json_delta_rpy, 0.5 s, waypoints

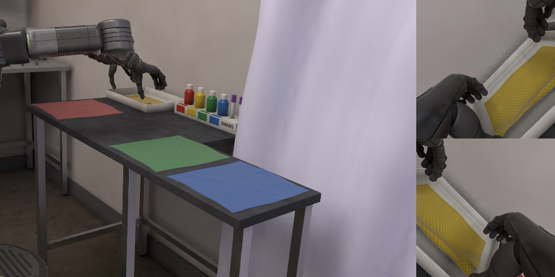R 668 -89 72, 30 0 -95, 93 21 30, 72, tips 15 2 124, 21 89 125, 4 89 126, -12 90 122, -28 91 108. L 667 97 72, 30 0 -95, -93 21 -29, 73, tips 15 -2 124, 21 -90 125, 4 -89 125, -13 -90 121, -27 -88 109. Base. Camera -402 -1633 445, 64 71 -28, 76 -65 7

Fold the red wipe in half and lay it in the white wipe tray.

{"right": {"position": {"x": -12.3, "y": -0.1, "z": 19.8}, "rotation": {"roll": 0.1, "pitch": 2.6, "yaw": 0.0}, "grip": 0.74, "thumb": {"thumb_x": 0.0, "thumb_y": 2.0, "thumb_z": 0.7}, "index": {"index_x": -0.1, "index_y": -0.5, "index_z": 0.1}, "middle": {"middle_x": 0.2, "middle_y": 0.0, "middle_z": 0.0}, "ring": {"ring_x": -0.2, "ring_y": -0.5, "ring_z": 0.4}, "little": {"little_x": 0.5, "little_y": -0.1, "little_z": -0.5}}, "left": {"position": {"x": -11.8, "y": 0.4, "z": 20.4}, "rotation": {"roll": -0.3, "pitch": 2.3, "yaw": 0.0}, "grip": 0.74, "thumb": {"thumb_x": 0.0, "thumb_y": -2.6, "thumb_z": 0.8}, "index": {"index_x": -0.1, "index_y": 0.0, "index_z": 0.0}, "middle": {"middle_x": 0.1, "middle_y": 0.5, "middle_z": 0.7}, "little": {"little_x": -0.6, "little_y": -3.0, "little_z": -1.1}}, "base": {"forward": 0.0, "left": -0.2, "turn_left": 0.0}}
